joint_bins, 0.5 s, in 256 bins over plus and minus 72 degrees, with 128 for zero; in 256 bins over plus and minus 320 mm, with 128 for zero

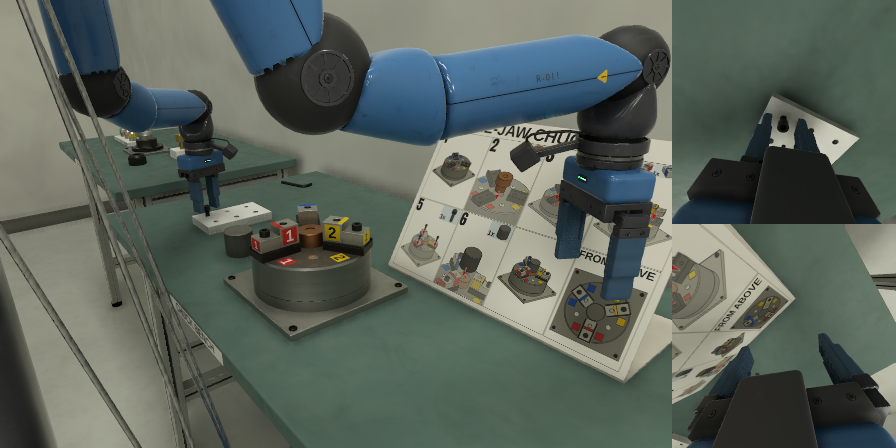R joints 15 17 79 0 -95 13, 524 -334 143, 0 0 -100, -47 -88 0, 94. L joints 49 -3 86 0 -84 64, 297 462 48, 0 0 -100, 93 38 0, 34. Torso joints 845. Base. Camera 16 -622 398, 47 81 -35, 86 -51 -3

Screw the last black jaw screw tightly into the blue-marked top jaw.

128 128 128 128 128 128 255 128 128 128 128 128 128 0 128 128 128 128
